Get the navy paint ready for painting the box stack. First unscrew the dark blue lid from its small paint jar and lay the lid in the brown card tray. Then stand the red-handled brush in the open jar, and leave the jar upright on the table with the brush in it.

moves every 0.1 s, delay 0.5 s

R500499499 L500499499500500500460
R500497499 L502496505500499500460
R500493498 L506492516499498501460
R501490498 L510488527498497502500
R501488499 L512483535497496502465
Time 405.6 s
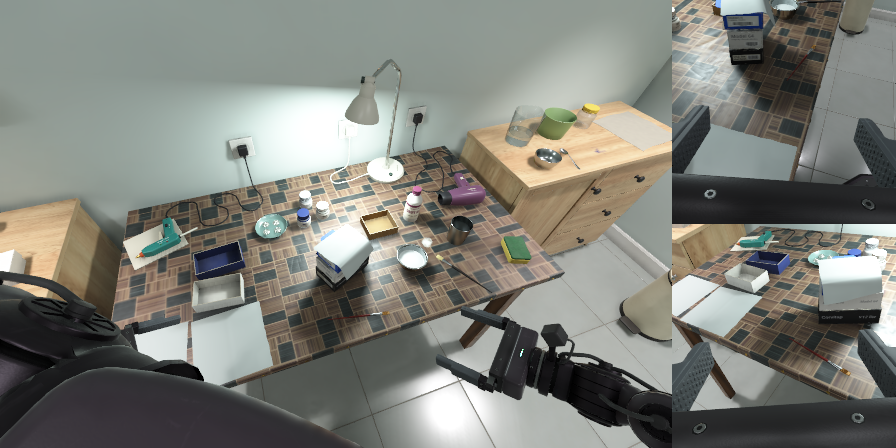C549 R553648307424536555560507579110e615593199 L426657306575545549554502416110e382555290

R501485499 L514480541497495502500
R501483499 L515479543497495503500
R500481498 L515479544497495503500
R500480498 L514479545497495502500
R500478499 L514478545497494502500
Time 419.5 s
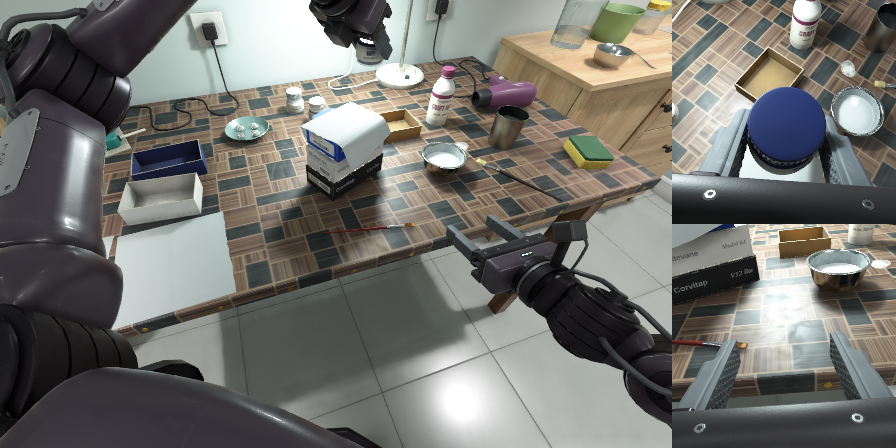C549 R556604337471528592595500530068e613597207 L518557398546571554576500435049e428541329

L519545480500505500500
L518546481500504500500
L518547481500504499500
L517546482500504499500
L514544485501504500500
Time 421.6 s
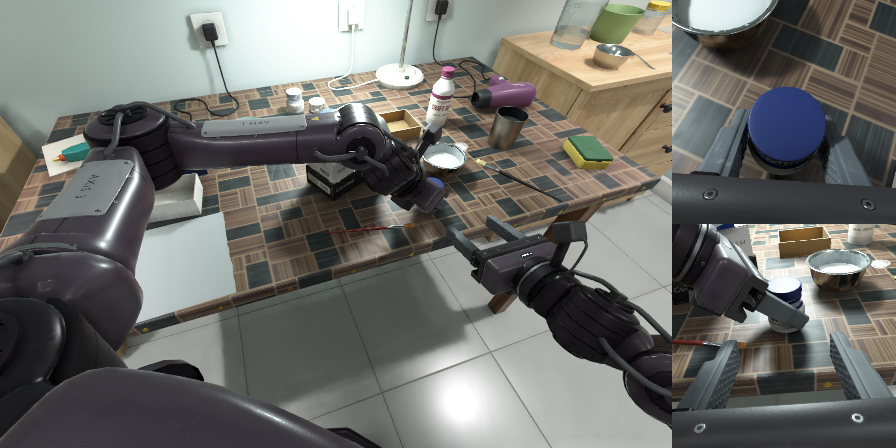C549 R556604337471528592595500530068e613597207 L549617368556571543561500421049e435562332

L499494498506524525500
L499492498506531530500
R500500501 L497493497504534530500
R497503509 L496492497502535528500
R493508519 L497492497500537526500e547467493
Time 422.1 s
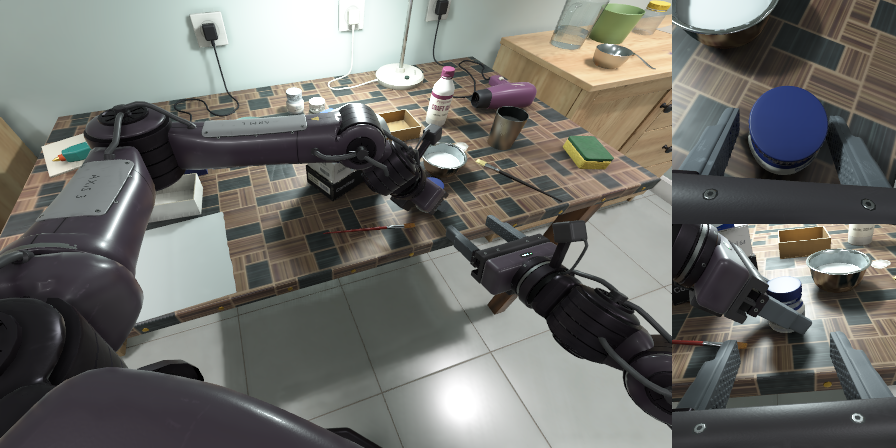C549 R556604337471528592595500530068e613597207 L549618368555571543561501420066e435562333

R489513530 L497492497498538524500e551461487
R487515536 L496491497496539522500e556459479
R487514537 L496491497493538520500e560465471
R488513534 L496490498492536517500e563480466
R489511531 L498491498494524510500e545494475
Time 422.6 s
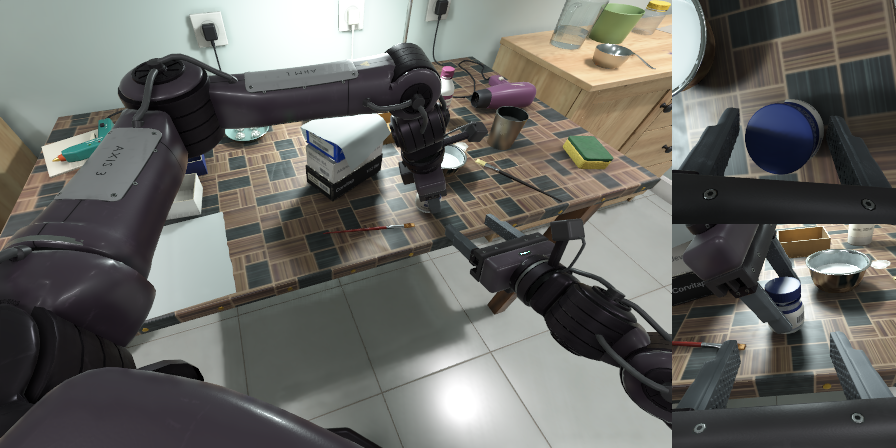C549 R555605339471528592595500530068e612598209 L548614367533591524500526403066e454548334

R490509528 L499495498498509504500
R491505523
R493503518 L497501499500500500500
R496502510
hold
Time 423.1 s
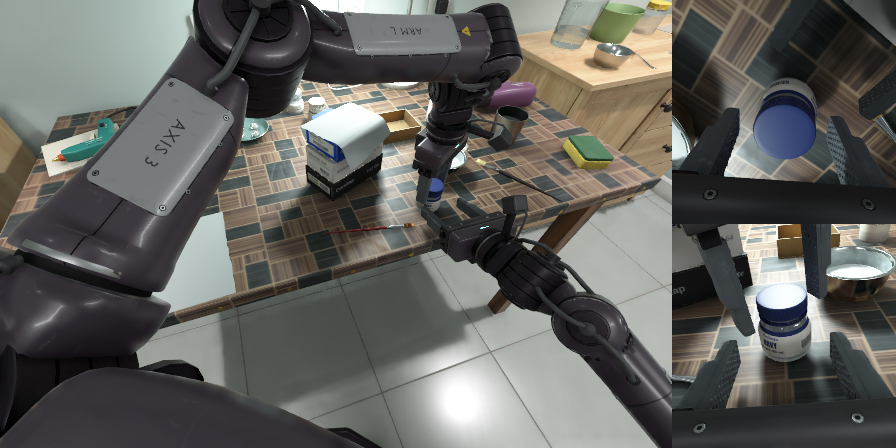C549 R549612357471527592595500530068e603605226 L547610366503600502430504429066e483529321

hold
hold
hold
hold
hold
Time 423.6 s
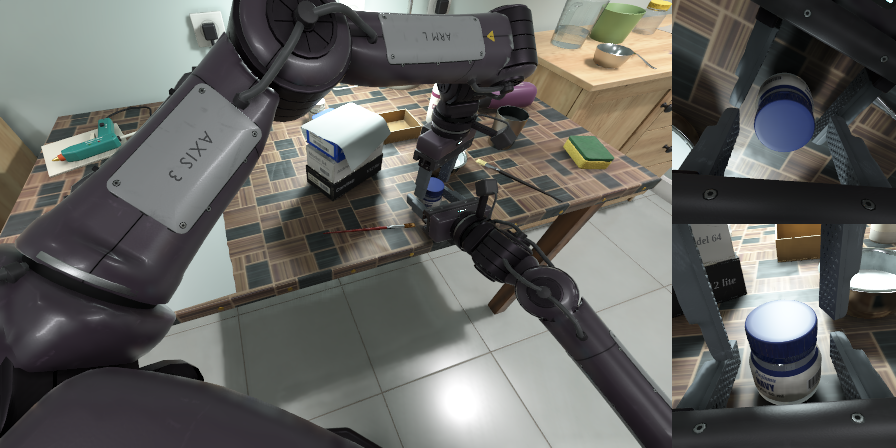C549 R546616369471528592595500530068e598606236 L547609366500600500424500435066e487528319

R499499499 L497500498
hold
hold
R499499499
hold
R499499499500500500460 L499499499500500500460
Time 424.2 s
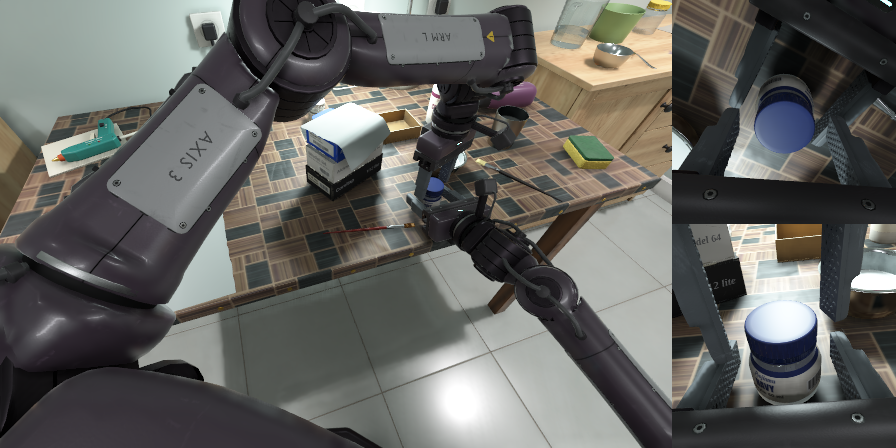C549 R546616369471528592595500530068e598606236 L547609366500600500424500435066e487528319

R499499499500500500460 L499499499500500500460
R500499499500500500460 L498500499500500500460
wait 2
R499499499500500500460 L499499498500500499460
R499499499500501500490 L499499498500500500490
R499499500500500500490 L499499499500500500490
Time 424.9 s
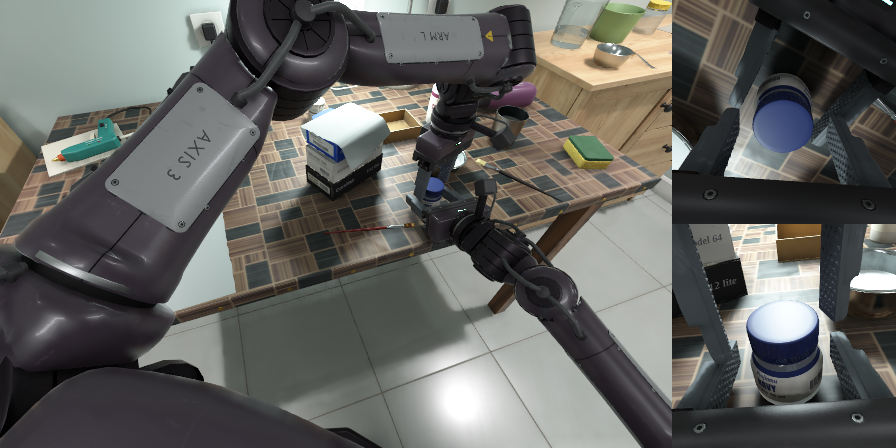C549 R545616369471528592595500530068e598606236 L546609366500600500424500435066e487528319

R499499500500500500490 L499499499500496499490
L499499499500485500500e502501498
L499499498500472500500
L499499498500458500500
L499499499500448499500e504508502
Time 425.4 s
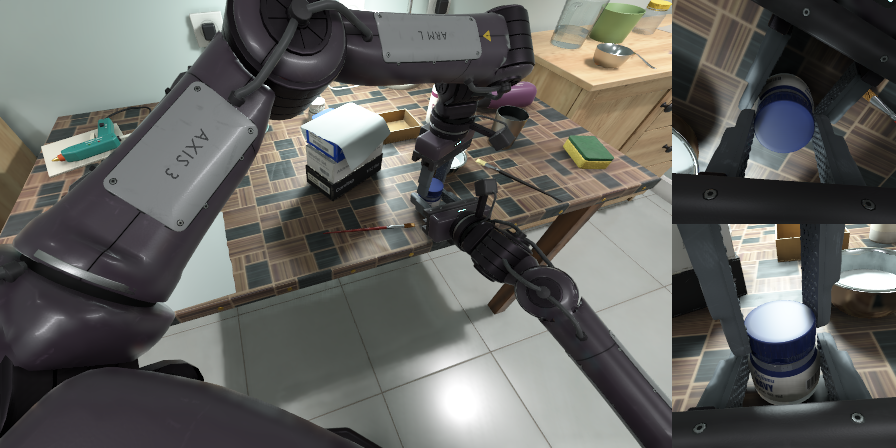C549 R546616368471528592595500530049e598606236 L546609366499600500424500435042e487528319

L499499499501445500500e503503499
L499499499501446500500e503502499
L499499499501446500500e503503499
L499499500501445500500e504502498
L499499500501445500500e503501498
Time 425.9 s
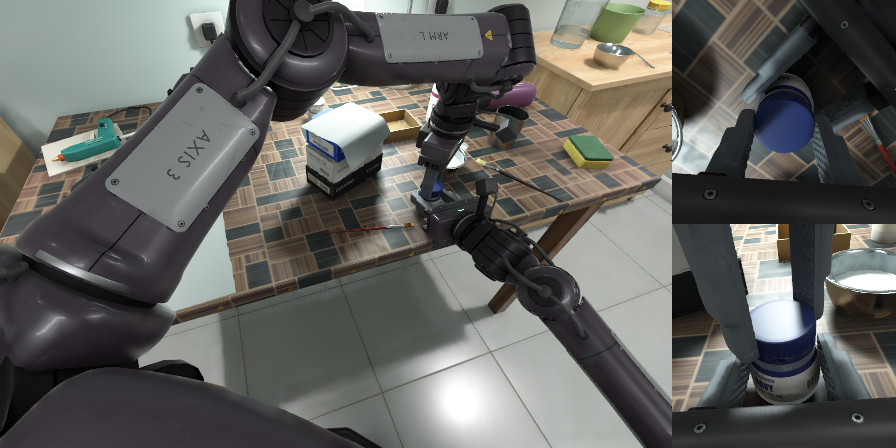C549 R546615369471528591595500531049e598606236 L546609366499600500454499411042e487529319

L499499500501446500500
L499499500501446500500e504503499
L498499500501446500500
L498499500501445500500e504502499
L498499501501445500500e505502498
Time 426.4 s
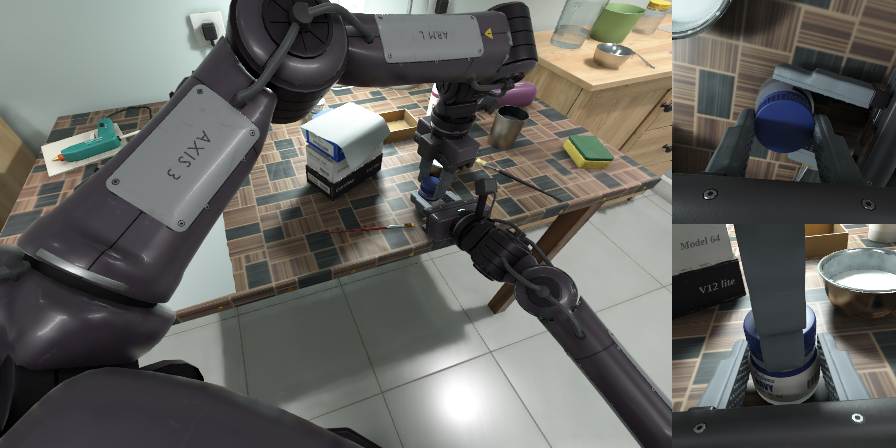C549 R546615369472528592596500530049e597606236 L546609365500600499552500415042e487529319

L498499501501446501500e505502497
L498499501501446501500e506503497
L497499500501445501500e505502498
L497499500501445500500e505502499
L497499500500446500500e504503499
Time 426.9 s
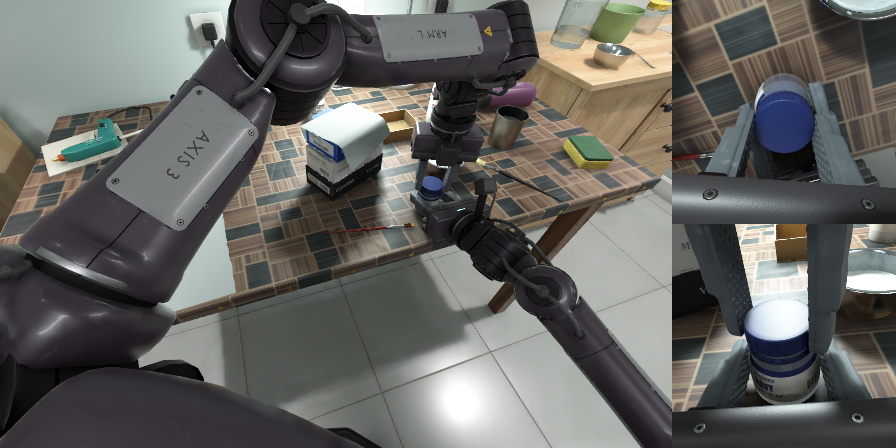C549 R545616369471528592595500530049e597606236 L546609365500600499600500500042e486529320

L497499500500446501500e505503497
L497499500500445501500e506504498
L497499499500445501500e504505499
L497499499500446501500e504503498
L497499499500446501500e505504498
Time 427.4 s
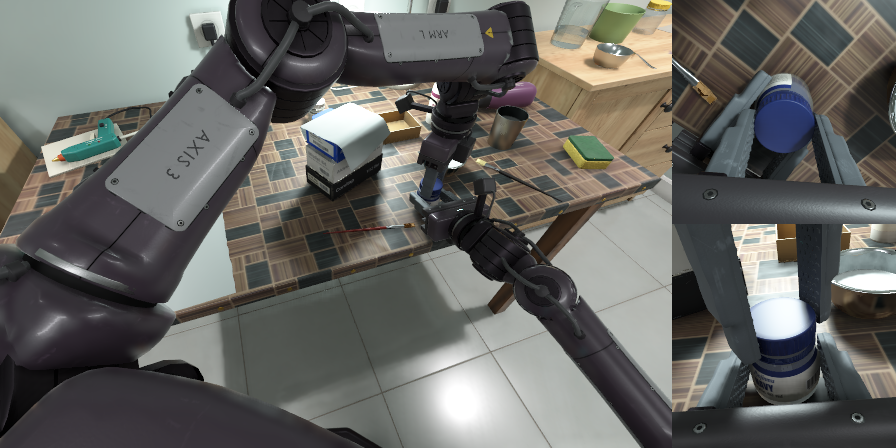C549 R545615369471528592595501530049e597606236 L547609365500600500552500586042e486529319

L498499499500445500500e504503499
L498499498500445500500e504503499
L498499498500446500500
L498498498500455500500e504508501
L498496498500475500500
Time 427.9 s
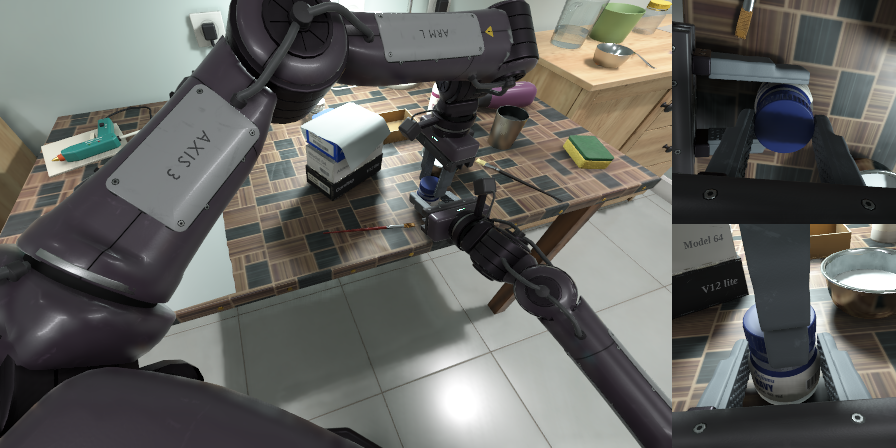C549 R545615369471528591595500530049e597606236 L546608366500600500454500589042e487529319

L498494498
hold
hold
hold
L498489502500503500500
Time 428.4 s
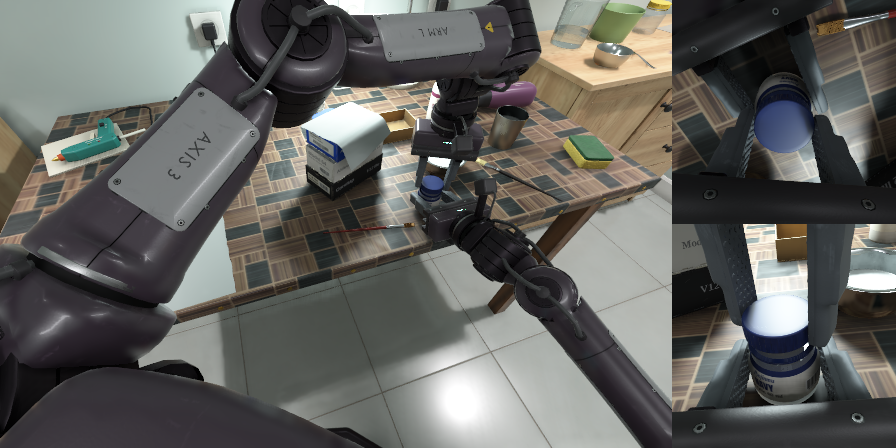C549 R545615369471528592595500530049e598606236 L546608366500600500401500512042e487530320

L498478508502509500500e510492490
L497475517506523499500e506487491
L496479525509536499500e500487494
L495483530510542501500
L495486532511544502500
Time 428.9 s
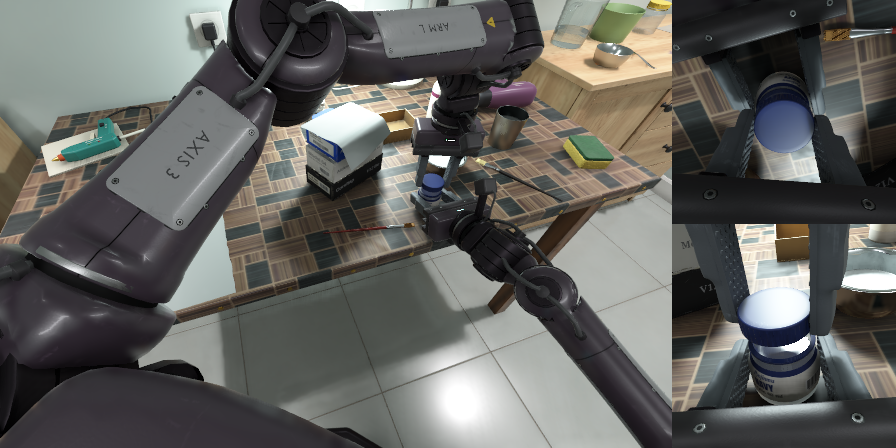C549 R546615369471528592595500530049e598606236 L546607366500600500400500505042e487530320

L496488533512545504500e498503502
L495489533513544506500e502509504
L495492533513543507500e503513506
L495493534513543509500e502514505
L495496534514543511500e502517506
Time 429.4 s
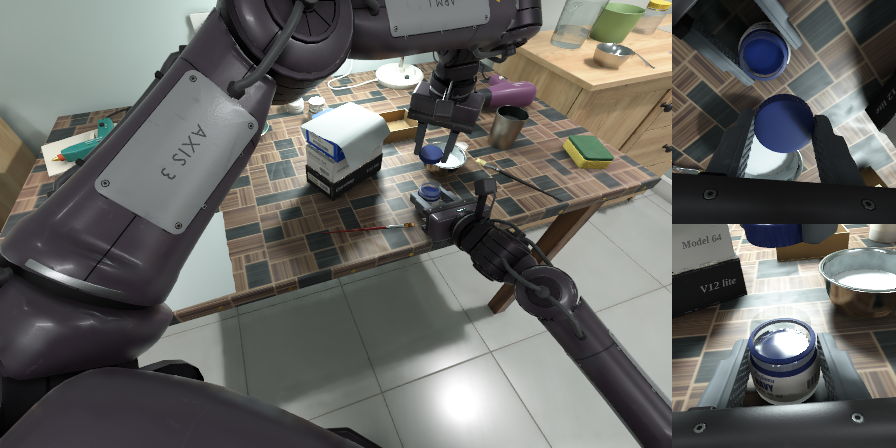C549 R545615369471528592595500530049e598606236 L545596377502599511414497551042e487523316

L496499533515543512500e503519507
L495502533515541514500e503519506
L495504533515541515500e503519506
L495506532516540517500e503522506
L495508532516539518500e502522506
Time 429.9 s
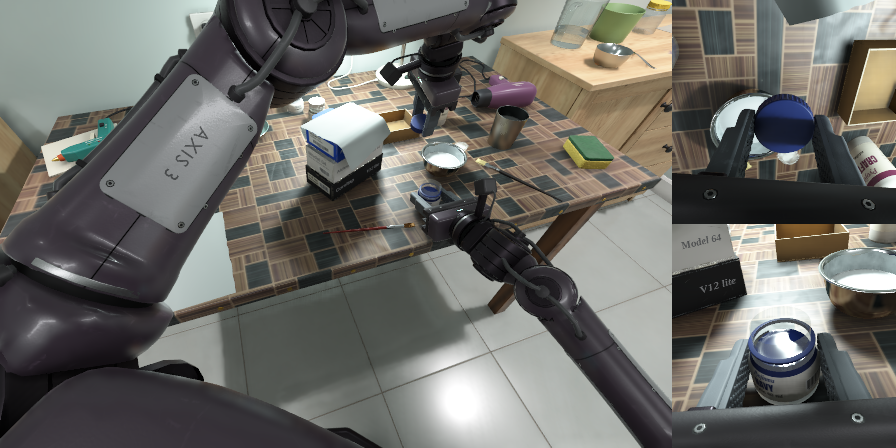C549 R545615369471528592595500530049e598606236 L543591396508595529481473594042e486525318

L495510531516538520500e503522505
L496510530517537521500e504523504
L496513528517535521500e503524502
L496515524515531520500
L497517516510520513500
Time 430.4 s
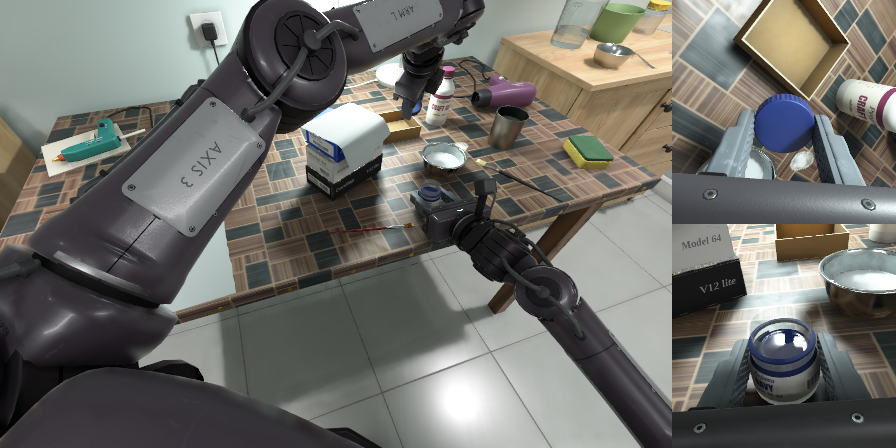C549 R545616369471528592595500530049e598606236 L541592415513588547559456567042e486534321

L498517507505509506500e507525499
L498510500502503502500e506519497
hold
L498498496
hold
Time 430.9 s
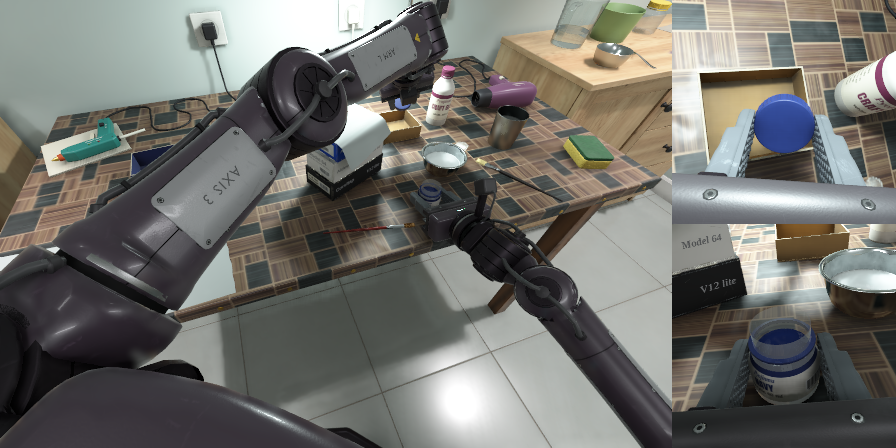C549 R545615369471528592595500530049e598606236 L539600432517577561597478501042e487544324

L498500496
hold
hold
L497509497500500500507
L497519497
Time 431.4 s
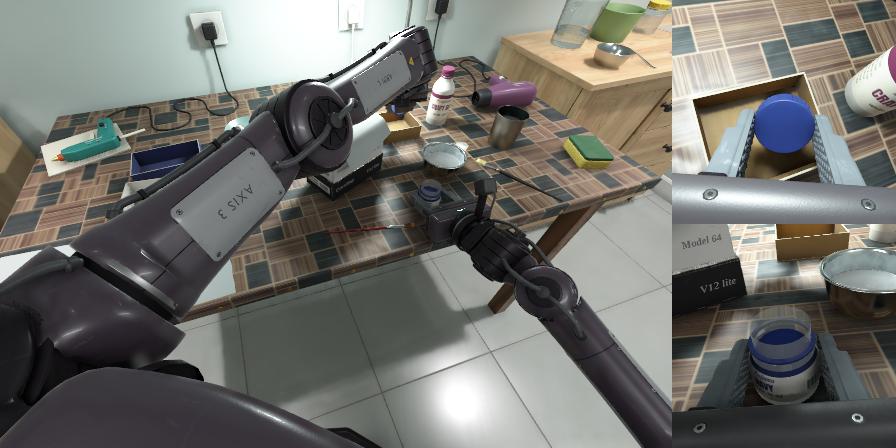C549 R545615369471528592595500530049e598606236 L540604435518575563598483492042e489551323

L498524496
L497521496
L497512496
hold
L498498496
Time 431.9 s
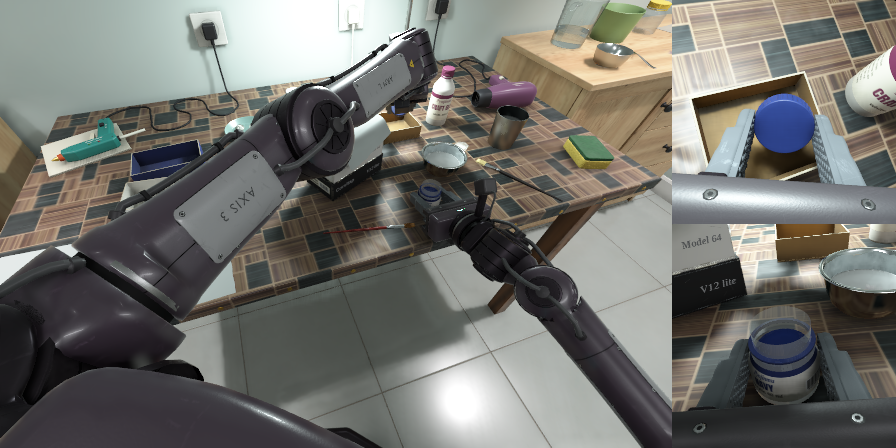C549 R545615369471528592595500530049e598606236 L539606435518576563598483492042e489553323

hold
hold
hold
hold
L498499496
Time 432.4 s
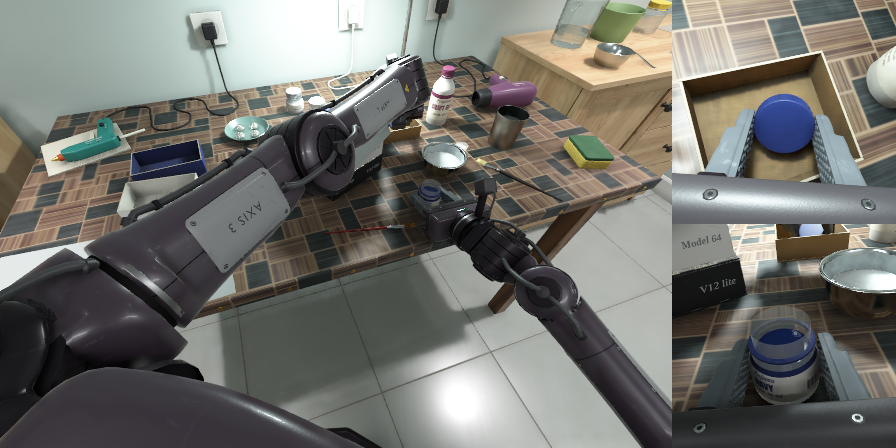C549 R545615369471528592595500530049e598606236 L539615435518575563598483492043e490558323

L497502496500500499500
L496504496
L496504496501499499500e494497503
L497503495
L498501495
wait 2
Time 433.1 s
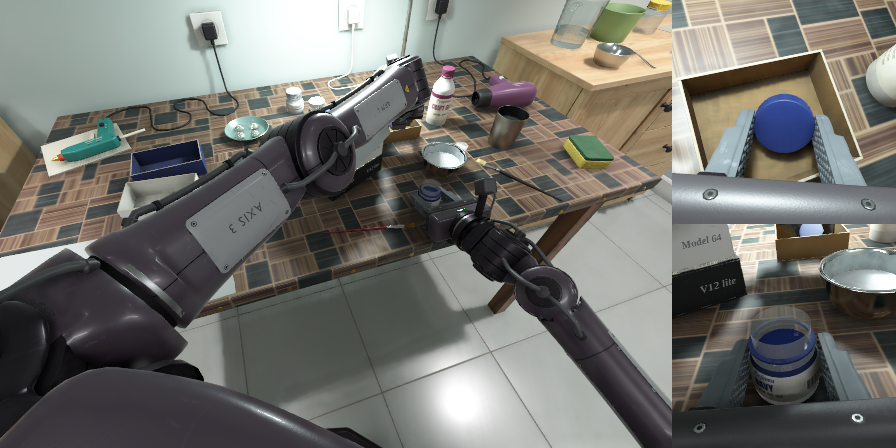C549 R545615369471528592595500530049e598606236 L539616435518575563598483492043e490559323

hold
R500499499501500500519 L498499496500500499510
L498499496500500499508
L498499496500500500500
hold
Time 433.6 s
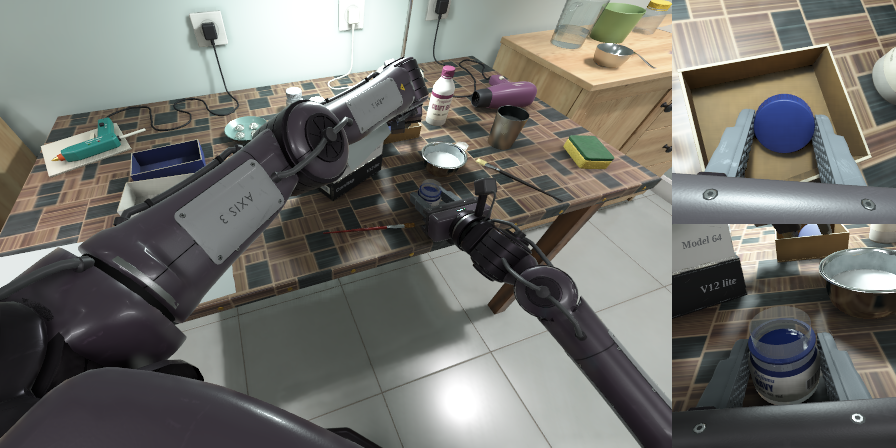C549 R545615369471528592595500530049e598606236 L539617435518575564598482493043e488557324

hold
hold
hold
R502497490 L497489497e502500499
R506494479 L497477496e503495498
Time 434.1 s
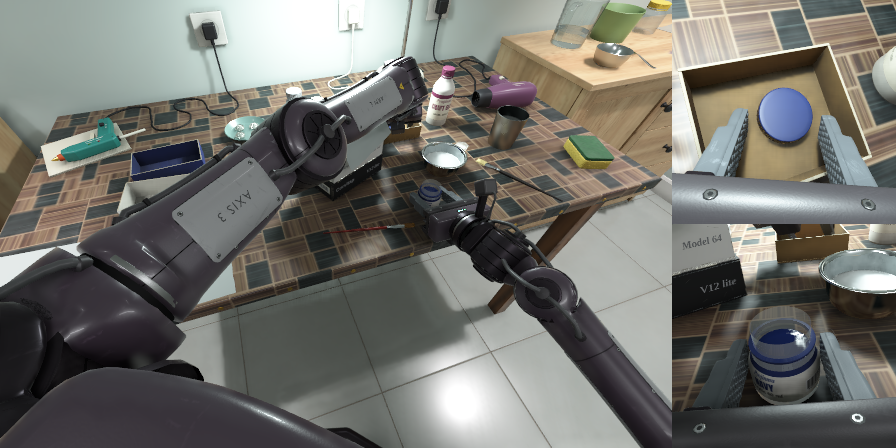C549 R546615369471527592595500530060e598607235 L539617435519575564598481493053e487556324

R509492470 L498468492e496484504
R511491467 L499465487
R513490465 L499465482498498497500
R517487461 L501469470494493490500
R519486457 L504471459490489484500e458480510
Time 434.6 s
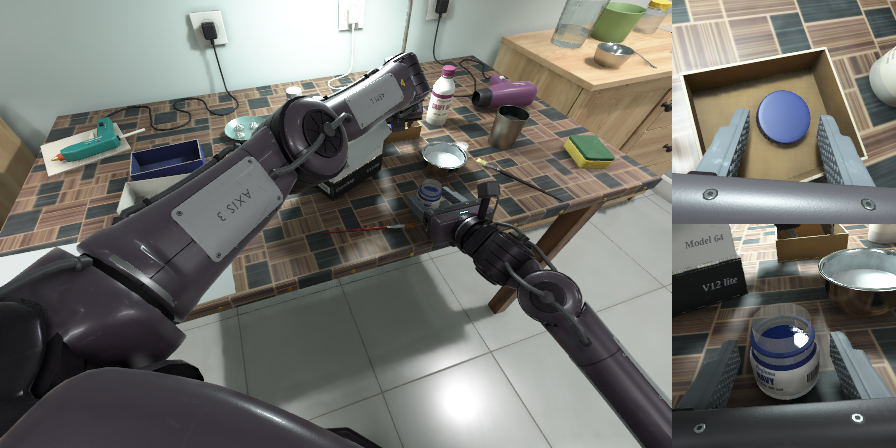C550 R546615366471527592595500530068e598606234 L539614435519575564598481493051e487556324

R521484457 L506471452487486480500e460487507
R521484460 L504475449485484478500
R519486464 L501482446483483478500
R516488469 L497490445481483478500
R513490476 L493498445480483479500
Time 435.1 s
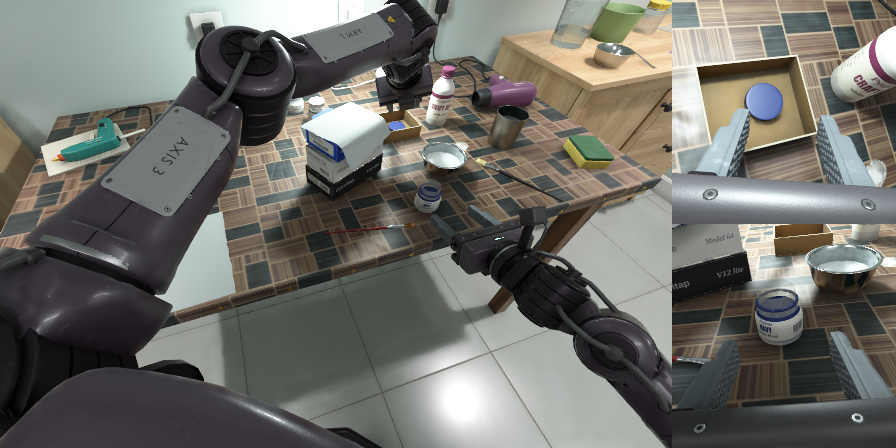C549 R553610349472527592596500530068e608603217 L540599427521576562597475499051e474541328

R509493482 L489504445479482481500
R504496491 L487508445478482482500e465516499
L485511446477482483500e463516496
L482514447476482484500
L479518450475483485500
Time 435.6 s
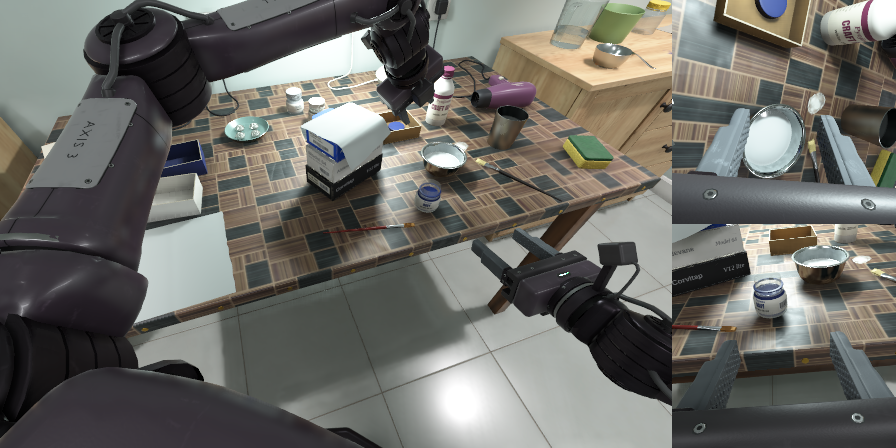C549 R564602327471527592595500530068e617588196 L541586397537580547571443540051e451537332

L475522454475483486500
L471525459474483487500
L468528466474484488500
L468529472475485490500
L472528477479488493500
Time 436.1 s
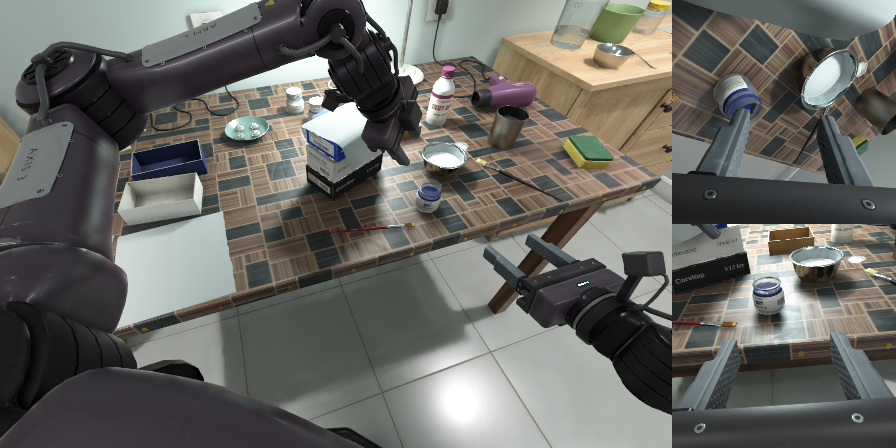C549 R566601324471527592595500530068e619582191 L532590369551581530532450581051e429546331

L478526483485491495500
L487524490491495498500
L494520495
L498511498499500500500
hold
